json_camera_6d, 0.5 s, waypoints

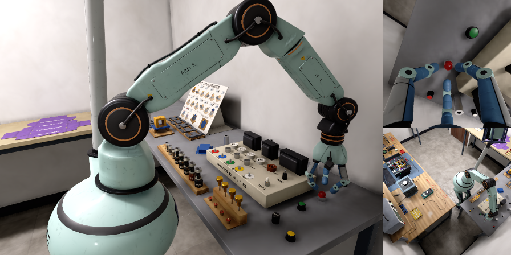R 422 183 728, 5 94 32, -49 -26 83, 38, tips 0 -27 146, 23 13 147, -23 14 147. Base. Camera 493, -5 -94 -33
{"arm": {"position": [0.422, 0.183, 0.728], "rotation": [-0.870, 0.202, -0.449, -0.490, -0.259, 0.832], "gripper": 0.038, "thumb": [0.000, -0.027, 0.146], "index": [0.023, 0.013, 0.147], "middle": [-0.023, 0.014, 0.147]}, "base": [0.000, 0.000, 0.000]}

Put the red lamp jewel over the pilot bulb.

{"arm": {"position": [0.420, 0.206, 0.737], "rotation": [-0.870, 0.202, -0.450, -0.490, -0.258, 0.832], "gripper": 0.025, "thumb": [0.000, -0.019, 0.146], "index": [0.018, 0.010, 0.147], "middle": [-0.017, 0.010, 0.147]}, "base": [0.000, 0.000, 0.000]}
